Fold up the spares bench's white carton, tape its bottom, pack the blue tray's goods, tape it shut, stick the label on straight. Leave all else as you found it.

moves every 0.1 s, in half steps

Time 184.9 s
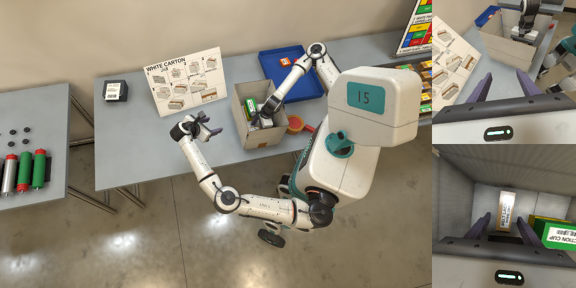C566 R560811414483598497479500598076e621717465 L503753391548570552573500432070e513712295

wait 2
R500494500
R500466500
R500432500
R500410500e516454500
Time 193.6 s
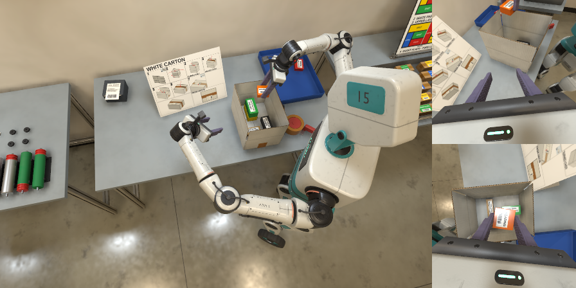C566 R560748431474597498498501600055e642702467 L503753391548571552573500432070e513712295

R460576397502456508500
R472598418500468508500e461524500
R482614439498482507500e474532503
R493622465497494505500e485542504
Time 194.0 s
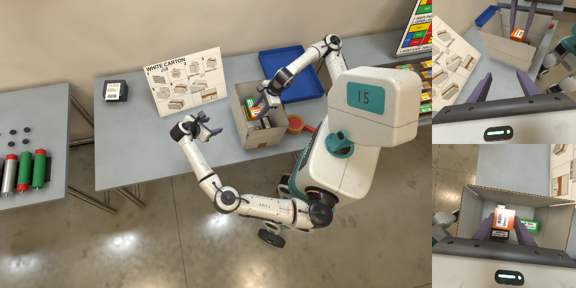C566 R554770415471595494478500598055e632707467 L503753391548571552573500432070e513712295

R502622485499500502500e490548503
R503614495e495548503
R501602498e495544503
R501584498e494536502
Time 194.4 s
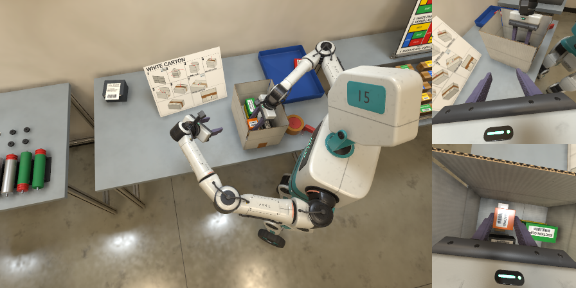C566 R554794414470595494479500598055e630717468 L503753391548570552573500432070e513712294

R502568499e493526498
R502550499
R500534500
R502520499
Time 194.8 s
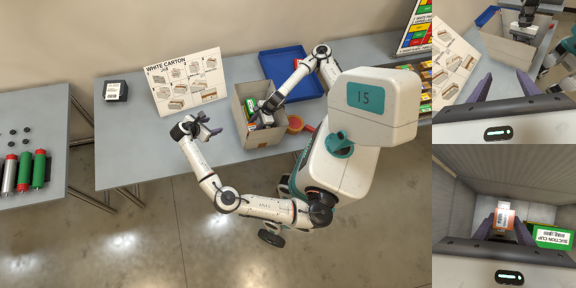C566 R555804414470595493479500598055e628722468 L503753391548570552573500432070e513712295

hold
R500500500
hold
R500500500500500500521
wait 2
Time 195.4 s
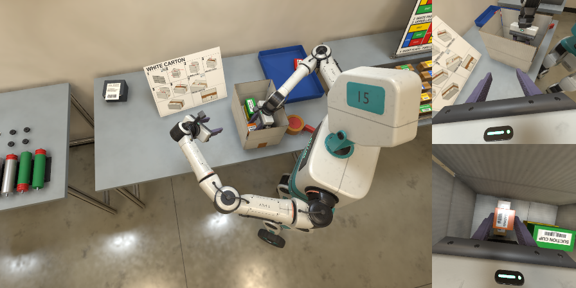C566 R555805414470595493479500598065e628722468 L503753391548570552573500432070e513712295

hold
hold
hold
R500494500
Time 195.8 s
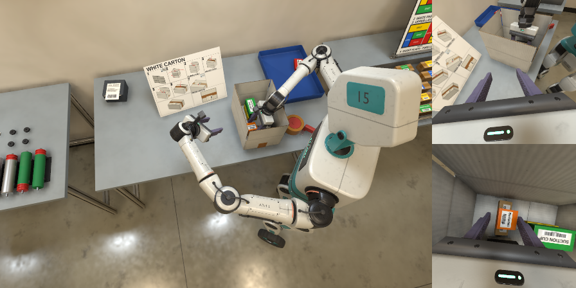C566 R555804414470595493479500598076e628722468 L503753391548570552573500432070e513712295

R500464500
R500432500
R500408500
R500396500500502500500e511454501
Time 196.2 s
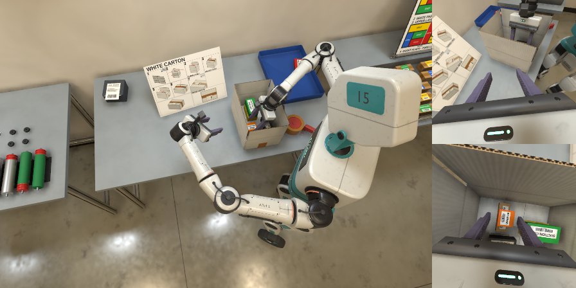C566 R555791414470595494479500598076e630717468 L503753391548570552573500432070e513712295

R502388506499510498500e508448498
R508384514497520497500e514450496
R522388536495534495500e535456499
R537396561494546493500
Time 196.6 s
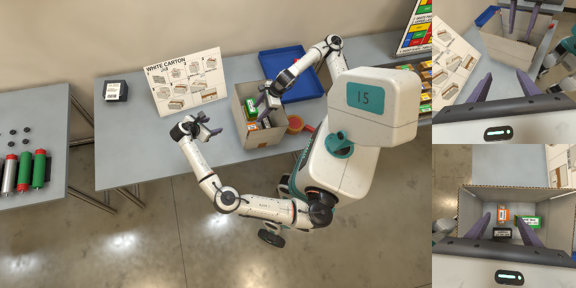C566 R557766418470595496494502600076e635706468 L503754391548570552573500432070e513712295

R550414580494550493500
R560432594494548493500
R567450604495544495500
R571464610495542495500
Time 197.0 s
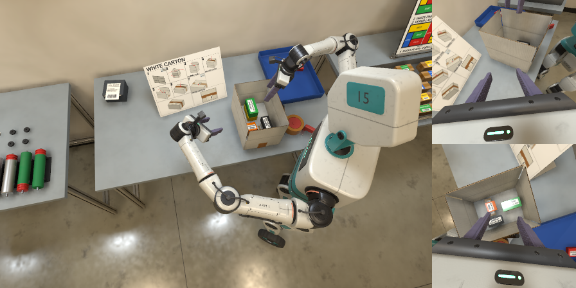C566 R570750437473596501529507595076e652706468 L503753391548570552573500432070e513712295

R573476611497542495500
R575484612497540495500
R576494614497538495500
R577502616498538494500
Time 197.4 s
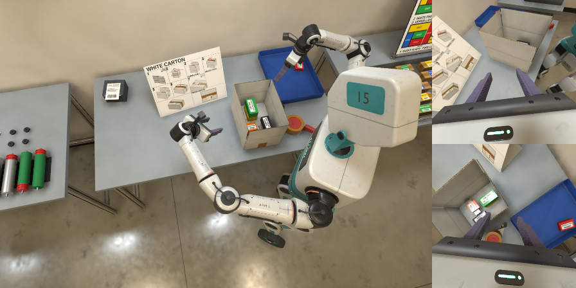C566 R586746461477597505556509583076e669713465 L503753391548570552573500432070e513712294

R577508616498536494500
R576514614498536494500
R576522614499536496500
R575526612501536496500
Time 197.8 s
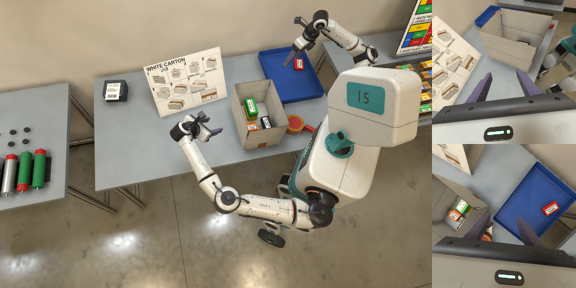C566 R603748486481598508576510565076e679718462 L503753391548570552573500432070e513712294

R577532612500538494500
R577540610500538494500e514512492
R574548608501540496500e509514495 Le498502501
R574556607503540495500
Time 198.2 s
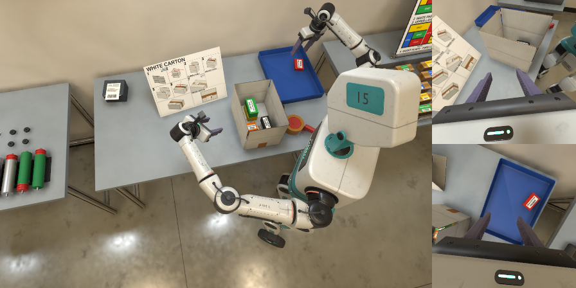C566 R619756509487599511591508541076e682721460 L503753391548570552573500432070e513713295

R570564601503542495500
R569576595502544493500
R562588587504546493500
R555598574506546492500
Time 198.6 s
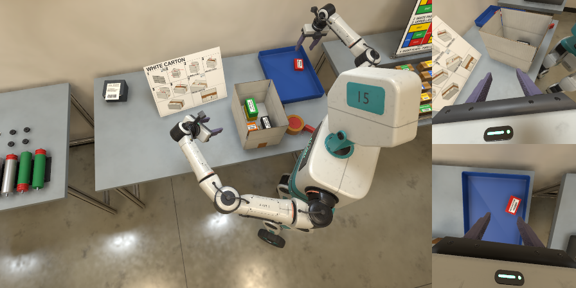C566 R633772529494599514599505510076e681720461 L503753391548571552573500432070e513713295

R543602553506534492500
R530600534504520493500
R517590516
R508572506503502497500
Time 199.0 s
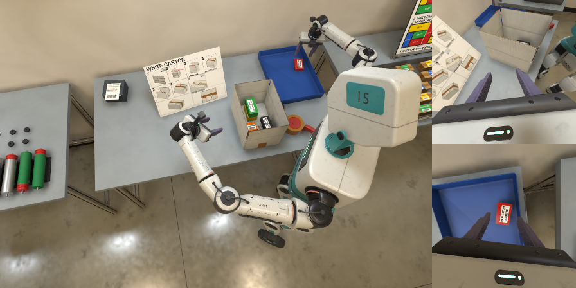C566 R639793537501599516600500492076e678720462 L503753391548571552573500432070e513713295

R504540501
hold
R502502501
hold
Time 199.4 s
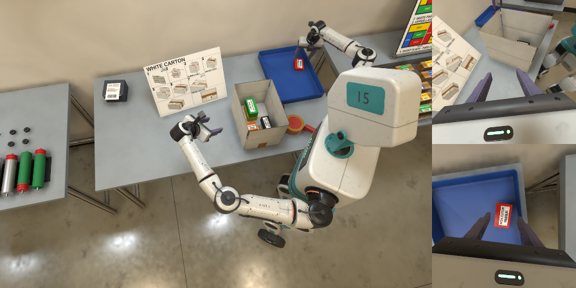C566 R640798537501598517600500492076e677720462 L503753391548570552573500432070e513713295

R500508500
R498544499
R497578497
R499570498
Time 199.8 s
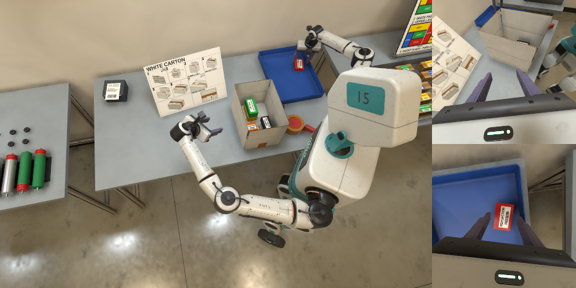C566 R639807537502599517600500492076e675721463 L503753391548570552573500432070e513713295

R502540499
R502514499
hold
R500500500
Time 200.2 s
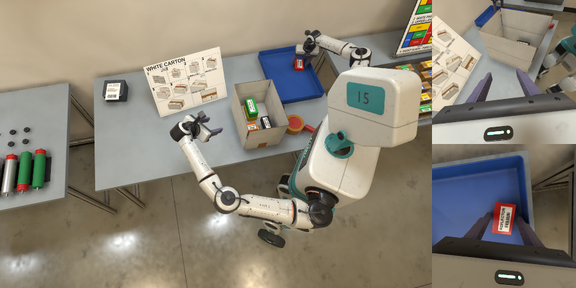C566 R640812537502598517600500492076e674721464 L503753391548570552573500432070e513713295

hold
R500500500500500500460
R500500500500500500460
R500500500500500500460
R500500500500498500460
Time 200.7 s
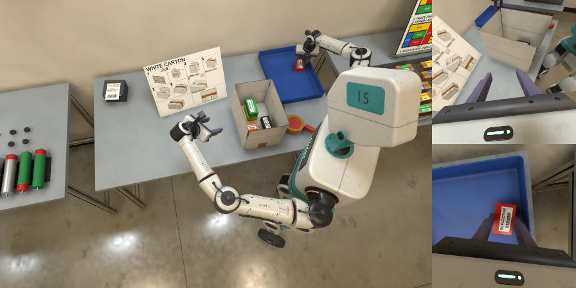C566 R640812537502598517600500492054e674721464 L503753391548570552573500432070e513713295

R500500500500498500490
R500500500500500500490
R500500500500502500490
hold
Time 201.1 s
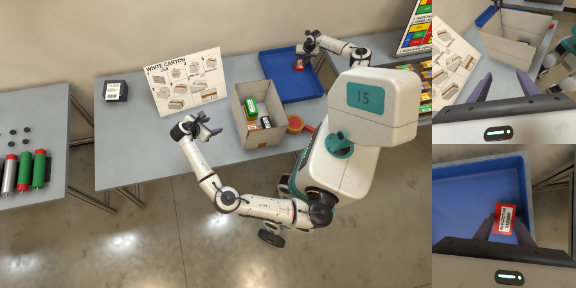C566 R640812537501598517600500492053e674721464 L503753391548570552573500432070e513713295

hold
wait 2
R500466500500498500500
R497430497500494500500
R485408483501476502500
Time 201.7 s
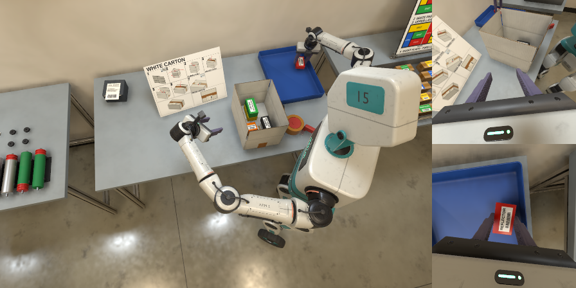C566 R639805537501598518600500494053e677721462 L503753391548570552573500432070e513713295

R470400466502458501500
R457400447504452501500
R449406433504452499500
R444414422502454499500
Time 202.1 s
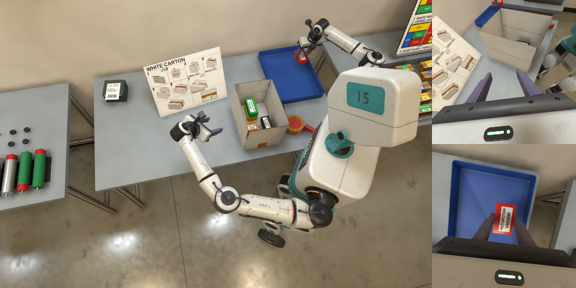C566 R631783526494598520596500528053e686721458 L503753391548570552573500432070e513713295

R440420415502456499500
R437428411502458499500e501504498
R434434406501460498500e491504505
R433440402499462498500e482500511
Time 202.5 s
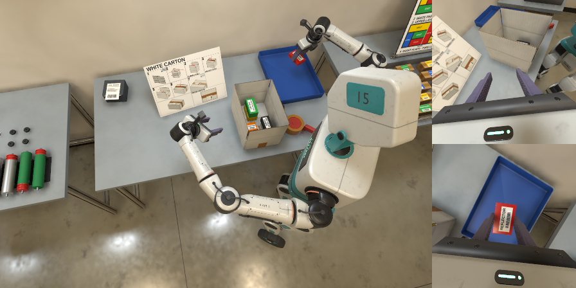C566 R617766507488597521582498557053e687721457 L503753391548570552573500432070e513713295

R432444400499464498500
R431450398499464498500
R429454397501464498500
R429460395501464498500
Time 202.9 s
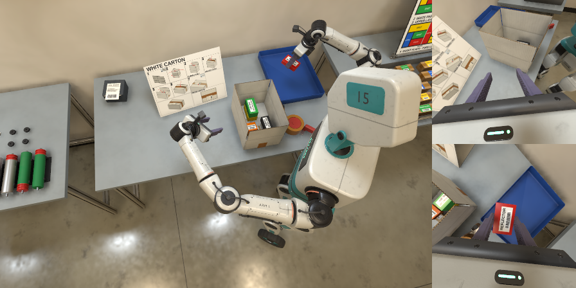C566 R602755485485597519564495577053e681719461 L503753391548571552573500432070e513713295

R428464393499464496500
R427470391497464497500
R427474389499464496500e419466524
R426482387499464496500e412462519
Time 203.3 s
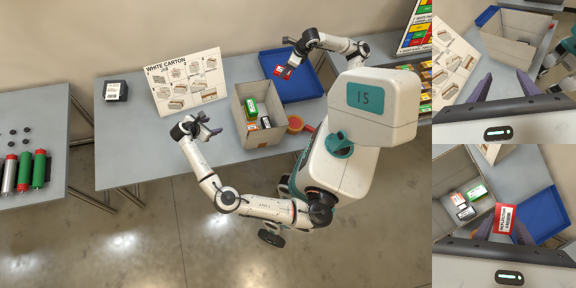C566 R587748462483597516541492591053e665713466 L503753391548571552573500432070e513713295

R426490387499462496500e404462513
R429502389497460497500e402466505
R429512389495460497500
R429528390495458497500
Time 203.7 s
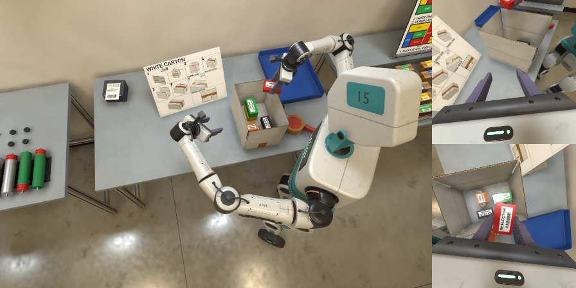C566 R571747437482598510513492599053e643706468 L503753391548571552573500432070e513713295

R433546396495456497500
R441572410493456498500
R451594426491462498500
R468610451490480501500e468540496
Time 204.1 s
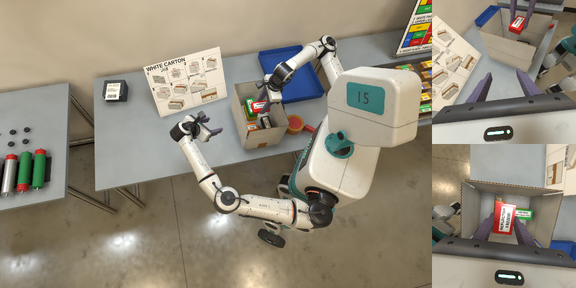C566 R558762418484599501481495598053e625709466 L503753391548571552573500432070e513713295

R483616474490496501500
R493610489
R497602497
R500588500
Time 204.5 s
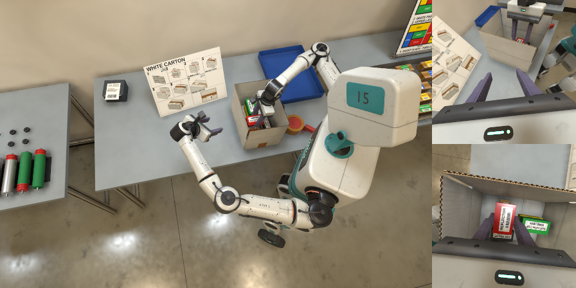C566 R556786414484599497479500598053e623719466 L503753391548571552573500432070e513713295

R502570499
R502554499
R500540500
R500522500
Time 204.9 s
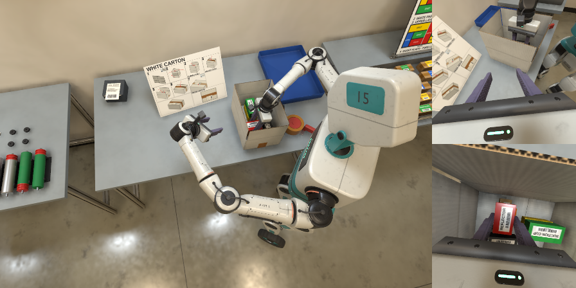C566 R556799414483599497479500598053e623725466 L503753391548571552573500432070e513713295

hold
hold
hold
R501504502500500500516
hold
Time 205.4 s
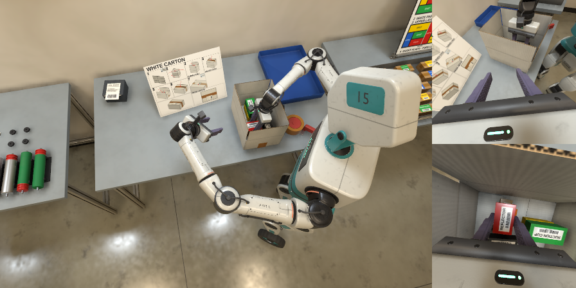C566 R556799414483598496479500598053e623725466 L503753391548570552573500432070e513713295

hold
R501502502
hold
hold
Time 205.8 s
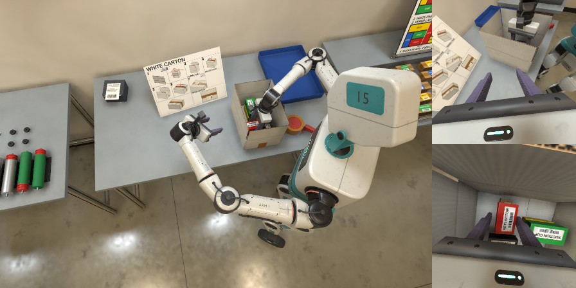C566 R556800414483598496479500598069e623725466 L503753391548570552573500432070e513713295

hold
hold
R500466500 L501498489493498506500
R500432500 L505494478489496511500
R502412499 L505492472487494512500
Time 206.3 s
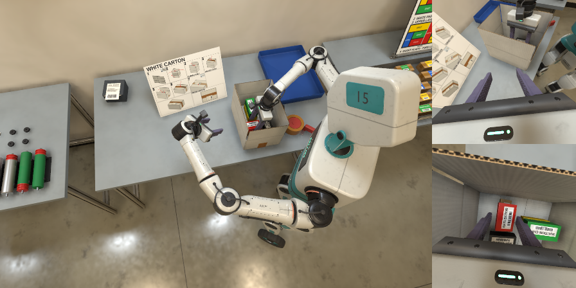C566 R556792414483598496479500598069e624722466 L504753389544575550574501433070e513710292

R500402500e500452500 L504492470485494512500
R495396497498496501500e499448498 L506490469485496514500
R490394492495490503500 L506490467487496514500
R477394485492482508500 L505488465487494514500
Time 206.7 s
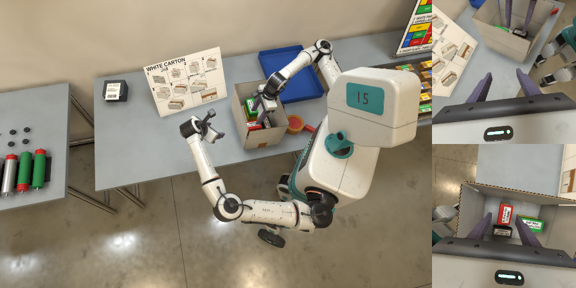C566 R555769413481598494475501597069e624712466 L505751382534584543577501436070e514704286

R459396480489476511500 L505486465485494514500
R441408474487472514500 L507488465485496512500
R424420471488470516500 L507488465485496512500
R410438464490470515500 L505488464485494514500
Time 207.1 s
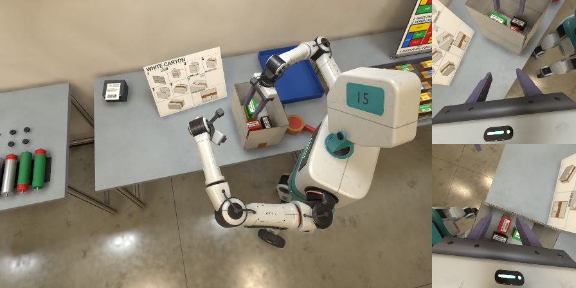C566 R542748408474594480456506589069e618707463 L506748374523591535579503439070e516697281

R400456460491470515500 L505488465487494514500
R394472460491470513500 L504490468487496512500
R392486460491470513500e426500456 L504490470487496512500e510470491
R397498463491472513500 L505490472489494511500
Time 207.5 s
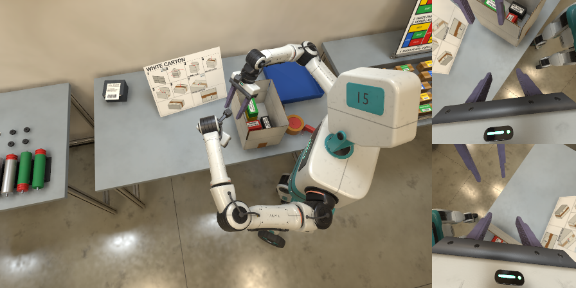C566 R520741399472590467435508576069e601706454 L507746367512596526582505442070e518691278

R408504466493476512500 L503490474489494513500
R422510471496480509500 L502492477489496511500
R439510479498484507500 L503492481490498509500
R464508491499490504500 L501494489495498505500
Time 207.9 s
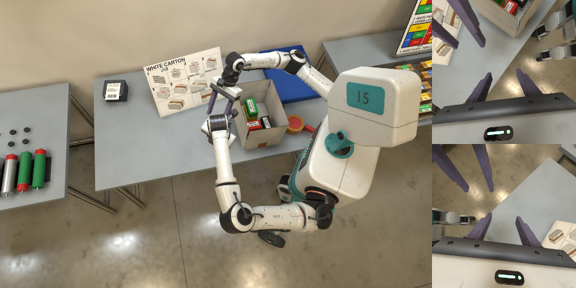C566 R503742393473587458423506563069e588708443 L508744362503598519583508445070e520687276

L501498498
hold
R500502500
B500500499
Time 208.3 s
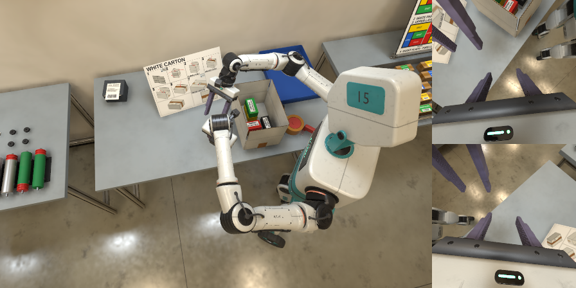C566 R501742392473587458422505562069e587708443 L508743362502598518583509445070e520687276

B500500490
B500500474
R501500504 B500500457
R502500506 B500500445
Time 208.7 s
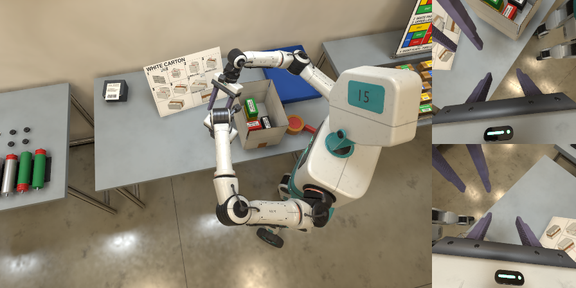C566 R506743402470587461427505568069e595708445 L510743370503598518579509439070e516687284

R503500503 L503500503 B500500440
B500500441
L500500500 B500500449
B500500462
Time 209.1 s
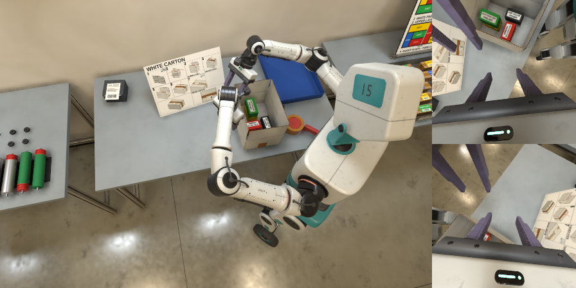C566 R520742423463587466440505580069e616708450 L519743391506598517567509426070e510687305

R498500499500500500500 B500500479
L497500497 B498500489
R497500497 L497500497500500500500 B494500483
B489500465
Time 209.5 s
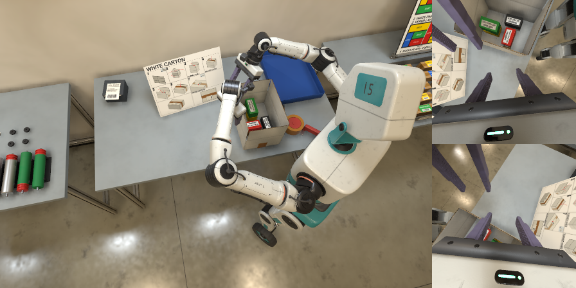C566 R526743428461587468445506583069e624708449 L523744396507598517562509422070e509687311

R505498503 L505498503 B486501449
B484501442
B483501443
R499500498 B486500452
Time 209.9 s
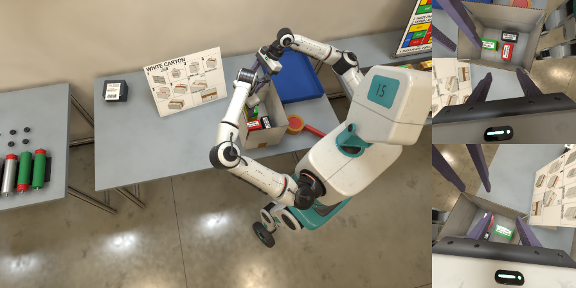C566 R548743439456587475459505591069e648708444 L540743408510598515549508413070e512687326

B490500467
B496500485
R494502500 L496502499
hold
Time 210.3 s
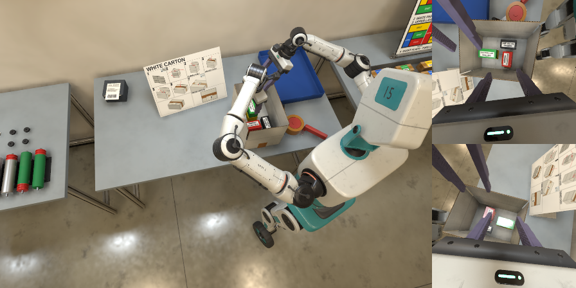C566 R557742441455586478465505594069e657708440 L547743411511598515543509410070e513687332

hold
hold
R511506510501502498540 L506508490499506498540
R518514520503506495500 L509516481497512495540
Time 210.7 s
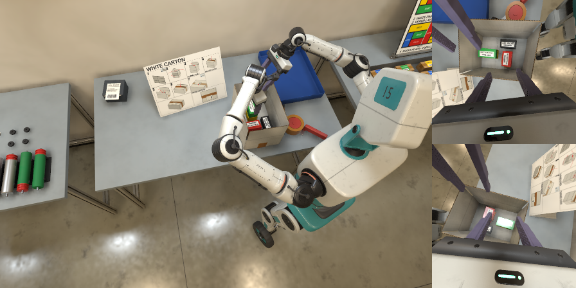C566 R557743442455587479466505594069e657708441 L547744410511598514542508409070e513687331

R521516523505508495500 L512518476496514493540
R523516525505508495500 L512518476496514493540
R524520527506508492500 L513520478498514492528
R526526526506508492500 L513524478497516490500
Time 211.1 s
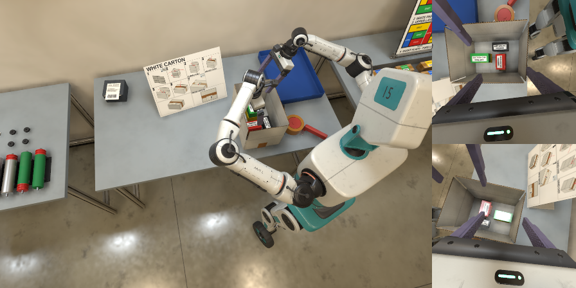C566 R562747448458590485472503596109e660709441 L550748405518598510532504405128e510691329

R526526526506508492500 L513528478495516489500
R524528527506508492500 L513530480495516491500
R518544520505506495500 L507544488
R508562508503504495500 L501556496499504498500
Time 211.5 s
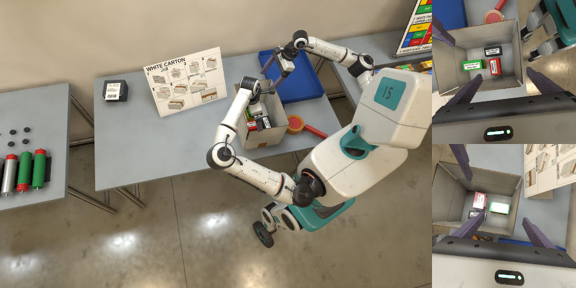C566 R567754453462592491477500597109e664711443 L552756401525597506522500402128e508696328

R501564504 L499556498
R505554503 L493546498
R531530506 L471526493e491510484
R557508512 L445506488e490502472
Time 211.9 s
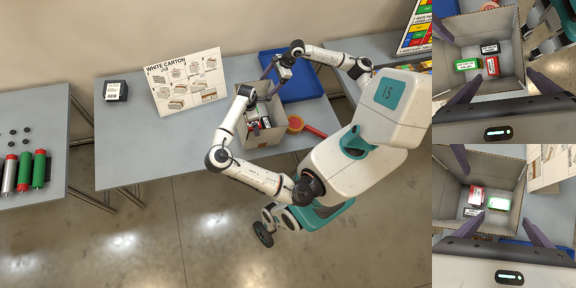C566 R570766454464593492478500598109e667716444 L549766400525597505521500402128e506700326

R571498516 L434498485
R570500514 L436500486
R544502509 L459502492
R509500504 L491500498
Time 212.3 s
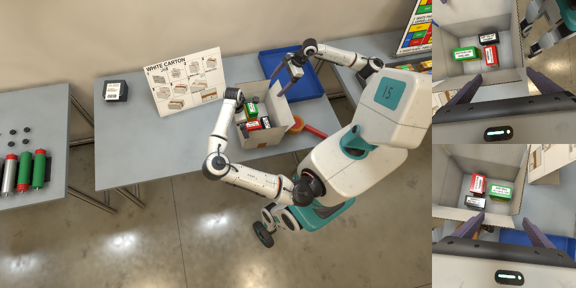C566 R583766457463592492479500598109e680717445 L538766398526596505520500402128e504702321

R452498492 L542500510
R399498479498498501500 L586498519499492504500
R367496473492486510500 L582492513504476514500
R356488474485476521500 L561482502510460522500e519448509
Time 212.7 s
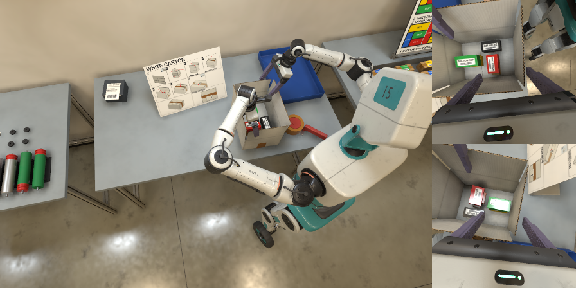C566 R569765454462592489476502597109e663717443 L549766400523597506525501403128e507699326

R393486479487480520500 L536484497509464518500
R451494488 L514494498
R487500499501498504500 L504500501500496500500
hold
